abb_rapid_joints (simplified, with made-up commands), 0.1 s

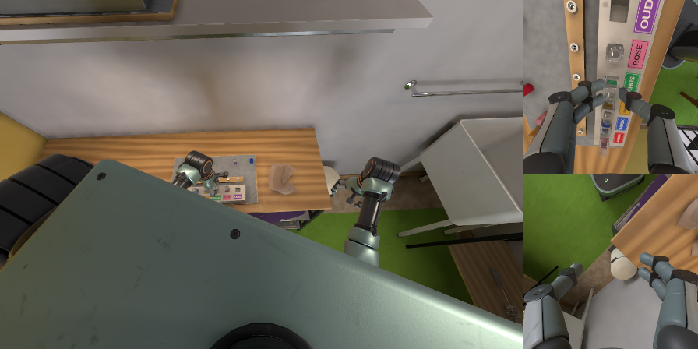R joints 7 -5 95 -5 -102 -72, 453 -206 163, 0 0 -100, 32 95 0, 80, tips 0 -49 146, 12 48 146, -12 48 146. L joints -19 21 103 20 -83 33, 313 340 81, 0 0 -100, -88 -47 0, 16, tips 0 18 145, 12 -16 147, -12 -14 146. Torso joints 923. Base. Head 22 64. Camera 109 23 865, 40 16 -90, 37 -93 0
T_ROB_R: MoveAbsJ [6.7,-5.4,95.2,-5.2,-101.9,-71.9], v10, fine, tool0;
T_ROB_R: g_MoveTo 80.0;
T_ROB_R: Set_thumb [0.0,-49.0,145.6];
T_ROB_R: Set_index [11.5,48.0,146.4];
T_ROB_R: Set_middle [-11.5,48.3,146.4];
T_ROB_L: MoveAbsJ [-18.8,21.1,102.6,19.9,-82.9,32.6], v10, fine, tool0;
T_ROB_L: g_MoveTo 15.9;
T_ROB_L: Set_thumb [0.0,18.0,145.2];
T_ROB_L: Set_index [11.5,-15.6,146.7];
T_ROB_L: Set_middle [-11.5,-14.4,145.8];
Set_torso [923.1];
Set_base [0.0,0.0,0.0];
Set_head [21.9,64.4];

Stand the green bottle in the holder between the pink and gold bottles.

T_ROB_R: g_MoveTo 80.3;
T_ROB_R: Set_thumb [0.0,-48.8,145.5];
T_ROB_R: Set_index [11.5,48.1,146.3];
T_ROB_R: Set_middle [-11.5,48.5,146.2];
T_ROB_L: MoveAbsJ [-18.1,20.0,99.9,19.1,-81.1,31.5], v150, fine, tool0;
T_ROB_L: g_MoveTo 0.6;
T_ROB_L: Set_thumb [0.0,9.7,142.2];
T_ROB_L: Set_index [11.5,-7.4,143.7];
T_ROB_L: Set_middle [-11.5,-9.2,143.8];
Set_base [0.1,-0.1,0.0];
Set_head [21.8,64.4];
